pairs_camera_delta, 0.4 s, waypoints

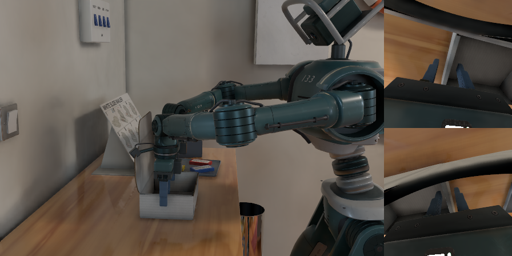R -65 156 1398, -3 98 19, 8 -19 98, 31. L -76 197 1175, -3 98 19, 8 -19 98, 44. Base. Camera 480, 1 -98 -19

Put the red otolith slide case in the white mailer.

R: position x=+23 y=-68 z=+57 rotation rx=+0.0 ry=+2.6 rz=+2.7 grip=+22 | L: position x=+8 y=-93 z=-50 rotation rx=+2.0 ry=-3.0 rz=-2.5 | base forward=+0 left=+0 turn_left=+0.0
